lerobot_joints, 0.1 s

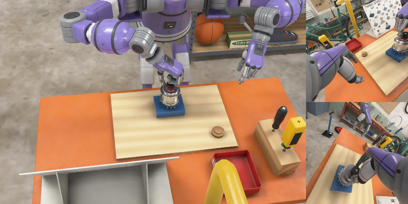R joints 133 45 -84 104 112 -66 -20, 493 -61 152, 0 -1 -100, 21 98 -1, 21, tips 15 22 124, 16 72 126, 7 43 73, -10 41 65. L joints 139 75 -87 125 88 -66 49, 473 201 158, -5 -26 -97, -98 17 0, 33, tips 15 -13 124, 15 -80 126, 6 -44 74, -10 -40 66. Torso joints 329. Camera 1424 -242 1119, -66 8 -75, 10 99 2
{"right_j1.pos": 132.9, "right_j2.pos": 45.2, "right_j3.pos": -83.8, "right_j4.pos": 103.7, "right_j5.pos": 111.5, "right_j6.pos": -66.2, "right_j7.pos": -19.5, "right_grip.pos": 22, "right_thumb_x.pos": 14.6, "right_thumb_y.pos": 21.7, "right_thumb_z.pos": 124.3, "right_index_x.pos": 15.5, "right_index_y.pos": 71.6, "right_index_z.pos": 125.7, "right_middle_x.pos": 6.6, "right_middle_y.pos": 43.2, "right_middle_z.pos": 73.3, "right_ring_x.pos": -9.8, "right_ring_y.pos": 40.7, "right_ring_z.pos": 65.2, "left_j1.pos": 139.1, "left_j2.pos": 75.1, "left_j3.pos": -87.5, "left_j4.pos": 125.4, "left_j5.pos": 88.4, "left_j6.pos": -65.7, "left_j7.pos": 48.7, "left_grip.pos": 35, "left_thumb_x.pos": 14.5, "left_thumb_y.pos": -13.5, "left_thumb_z.pos": 124.4, "left_index_x.pos": 15.1, "left_index_y.pos": -79.7, "left_index_z.pos": 125.8, "left_middle_x.pos": 5.7, "left_middle_y.pos": -43.5, "left_middle_z.pos": 73.8, "left_ring_x.pos": -10.0, "left_ring_y.pos": -40.2, "left_ring_z.pos": 66.0, "t1.pos": 329.0}

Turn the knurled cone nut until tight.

{"right_j1.pos": 128.0, "right_j2.pos": 37.5, "right_j3.pos": -78.3, "right_j4.pos": 89.5, "right_j5.pos": 123.0, "right_j6.pos": -81.7, "right_j7.pos": -51.2, "right_grip.pos": 22, "right_thumb_x.pos": 14.7, "right_thumb_y.pos": 21.5, "right_thumb_z.pos": 124.3, "right_index_x.pos": 15.0, "right_index_y.pos": 71.1, "right_index_z.pos": 125.7, "right_middle_x.pos": 6.6, "right_middle_y.pos": 43.3, "right_middle_z.pos": 73.5, "right_ring_x.pos": -9.9, "right_ring_y.pos": 41.0, "right_ring_z.pos": 65.5, "left_j1.pos": 139.1, "left_j2.pos": 75.1, "left_j3.pos": -87.5, "left_j4.pos": 125.3, "left_j5.pos": 88.5, "left_j6.pos": -65.7, "left_j7.pos": 48.7, "left_grip.pos": 35, "left_thumb_x.pos": 14.6, "left_thumb_y.pos": -13.2, "left_thumb_z.pos": 124.4, "left_index_x.pos": 15.1, "left_index_y.pos": -79.9, "left_index_z.pos": 125.9, "left_middle_x.pos": 5.7, "left_middle_y.pos": -43.5, "left_middle_z.pos": 73.9, "left_ring_x.pos": -10.0, "left_ring_y.pos": -40.1, "left_ring_z.pos": 65.5, "t1.pos": 329.1}
